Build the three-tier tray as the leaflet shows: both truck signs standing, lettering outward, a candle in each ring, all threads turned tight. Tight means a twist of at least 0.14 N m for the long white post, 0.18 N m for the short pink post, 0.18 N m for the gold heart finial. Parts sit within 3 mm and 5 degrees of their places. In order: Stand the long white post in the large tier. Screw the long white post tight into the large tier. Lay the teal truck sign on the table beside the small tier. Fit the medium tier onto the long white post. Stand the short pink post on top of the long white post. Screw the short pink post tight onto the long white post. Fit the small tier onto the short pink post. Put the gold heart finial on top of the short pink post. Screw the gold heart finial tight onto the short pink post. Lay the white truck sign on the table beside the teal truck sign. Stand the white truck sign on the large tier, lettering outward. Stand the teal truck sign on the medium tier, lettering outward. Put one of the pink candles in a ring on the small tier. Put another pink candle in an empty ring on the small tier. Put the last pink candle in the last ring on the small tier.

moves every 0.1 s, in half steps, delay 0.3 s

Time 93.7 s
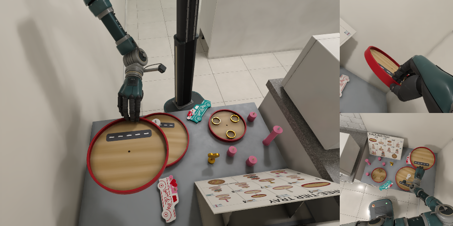C555 R468628337491577437508437422001t516538623i521554625m505553626r488557621l472550609e434540419

R527508556496508499500i498476487m500484490
R534514567496506499500
R535516571496506499500
R535516571496506499500
R533518571498508499500
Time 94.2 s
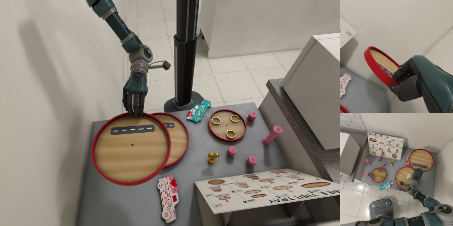C555 R472630346489577437504437423000t516538623i521554625m505553626r488557621l472550609e434542419

R535520571498506499500
R535522571496506499500
R533522569496506499500
R534524567496506499500
R534528567496506499500
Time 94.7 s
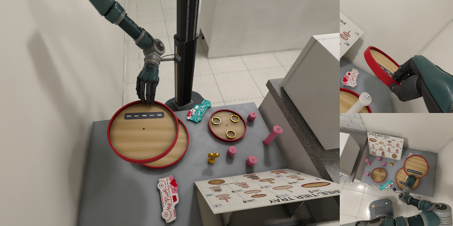C555 R481636364486576437499436423001t516538623i521554625m506553626r488557621l472550609e435552418

R530532561496506499500
R523534550498506499500
R517530536498506499500t499528487
R512524521
R505514510e510514497
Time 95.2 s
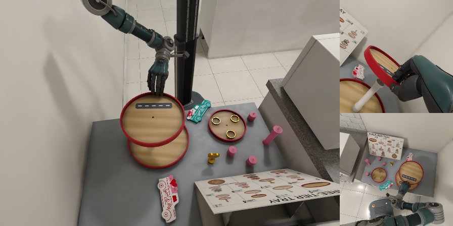C555 R488644380484576437494436424001t516538623i521554625m506553626r488557621l472550609e438568418

R501506504
hold
hold
hold
R504504501497502501500
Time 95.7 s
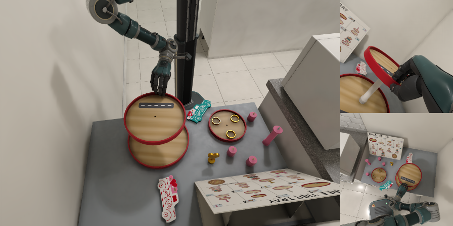C555 R489648382483576438492436424001t516538623i521554625m506553626r488557621l472550609e440573418

R504512501500504500500
R504514499
R504510501500502500500
R503504503
R501500503
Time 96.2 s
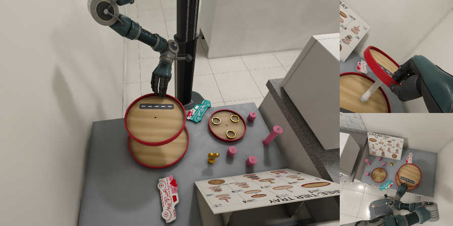C555 R489650382482577439491437423001t516538623i521554625m506553626r488557621l472550609e441574419

hold
R501498503t500528487m500484489
hold
hold
R501498503m502483489
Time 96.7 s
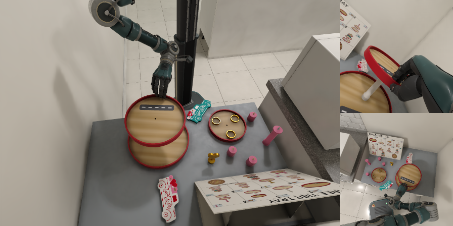C555 R490652382482577439490437423001t516538623i521554625m504553626r488557621l472550609e441575419

R501500503
hold
hold
hold
R499494502499498502500
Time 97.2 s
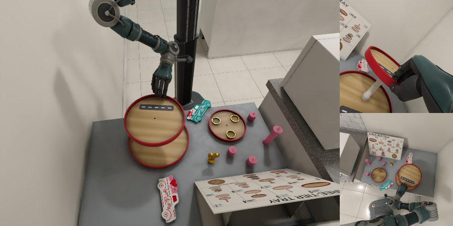C555 R490652382482577439490437423000t516538623i521554625m504553625r488556621l472550609e441575419

R499494502500496500500
R499494502500496500500
hold
hold
hold
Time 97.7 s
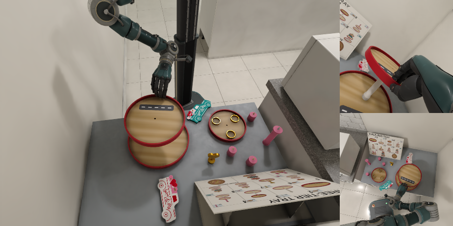C555 R490651382483578440492438422000t516538623i521554625m504553626r488556621l472550609e441574418

R501504503
R501512503
R501514503
R503514503
R503514503
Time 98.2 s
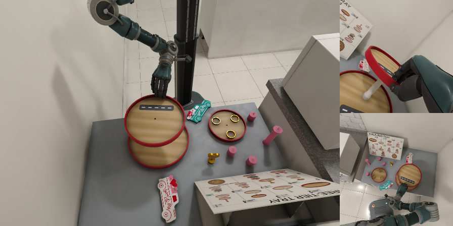C555 R489653382483578440492438422000t516538623i521554625m504553625r488556621l472550609e441574419

R501514503
hold
hold
hold
R501498503500500500500t500515495i499487495m500491495r500498499
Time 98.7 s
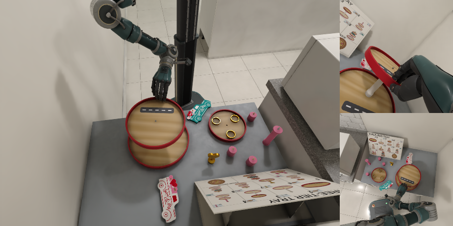C555 R490657382483578440492438422000t516538623i521554625m504553625r488556621l472550609e442577419

Rt500501500i500499500m500499500r500499500
R501498503t500499500i500501500m500501500r500501500l500501500
Rt500499499i500501499m501502499r500502500l500502500
Rt500499499i500501499m500502499r500503500l500503500
Rt500498500i500502500m500502500r500503500l500504500
Rt499491501i500509500m500510500r500509500l500511500
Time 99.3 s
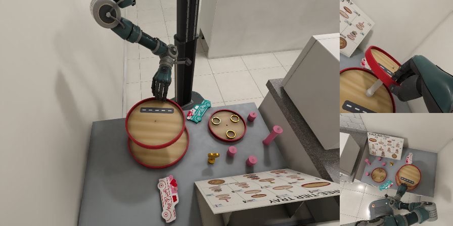C555 R490656382484579440492439421005t516535623i521556626m504555626r488557621l472551609e442577419

Rt499490502i500511500r500507501l500515500
Rt499494501i500507500r500504501l500511500
Rt500500501i500502500l500507500
R502484507t500502500i500499500
R505458517
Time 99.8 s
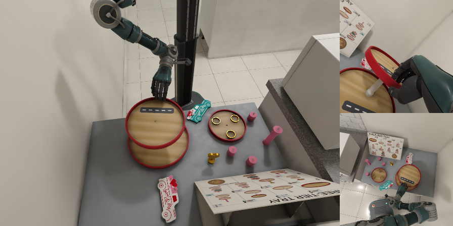C555 R490656382484578440492438422023t515527624i521566625m504564626r488566621l472564609e442577419

R507452517
R504472512
hold
hold
R500500500
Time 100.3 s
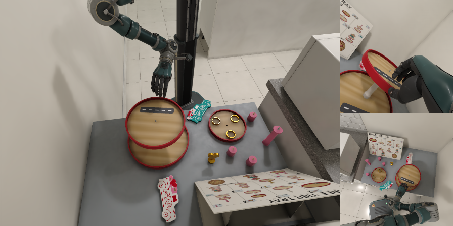C555 R490649384484578440492439422022t515528624i521565625m504566626r488566622l472568609e440573419

hold
hold
R502500501
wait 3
Rt500499500i500502501
Rt500491502i501512503m500506501r500496497l501499500
Rt500476502i501522502m500520502r501481484l504487494
Rt500466500i502533499m501532501r502474465l507473479
Rt500469496m502533498r502480456l506473461
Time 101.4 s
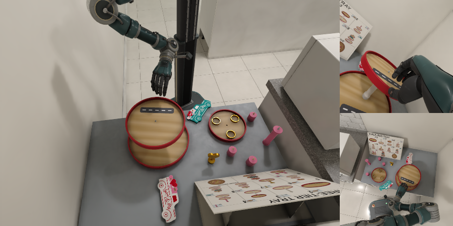C555 R490649384484578440492438422024t515528625i521567626m504566626r488565622l472568609e440573419

Rt500481496i501517496r501493466l503487461
Rr500501480l500498476
Rr500501494l500501489
Rr500500498
R513494498503496503500t500507501i501497499m500494500r500501498l500500496
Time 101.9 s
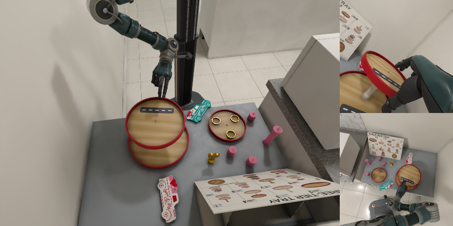C555 R490649384484578440492438422096t515489623i523601626m506605625r490539570l479539565e440573419

R536488493510488508500t500512501i501492499m500488500l500500498
R565484484518480510500t500513501i500490500m500487500
R591486476519476511500t500513500i500489500m500487500r500500499
R605492471519474511500t500513500i500487500m500487500
R611496467520476509500t500512500i500489500m500488500
